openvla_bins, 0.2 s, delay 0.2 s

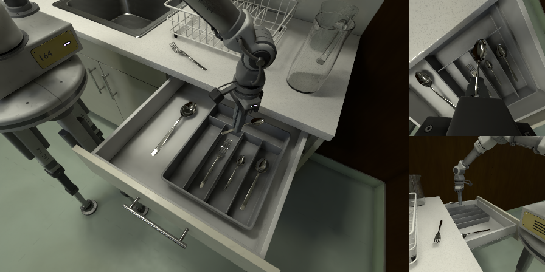R 93 -27 603, -3 58 82, 36 77 -53, 6. Camera 618, 3 -58 -82

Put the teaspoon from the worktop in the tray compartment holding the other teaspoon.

126 148 124 129 111 103 0
